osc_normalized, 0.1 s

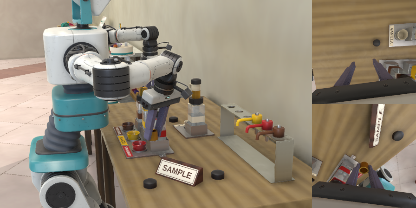R 255 -251 923, -16 30 -94, -87 -49 0, 33. L 370 259 943, 1 0 -100, 12 -99 0, 69. Base. Camera -24 -1520 1364, 22 94 -25, 97 -23 -3

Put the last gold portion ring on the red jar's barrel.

[0.038, 0.105, 0.132, 0.000, 0.000, 0.000, 0.64, 0.000, 0.000, 0.000, 0.000, 0.000, 0.000, -0.07, 0.000, 0.000, 0.000]
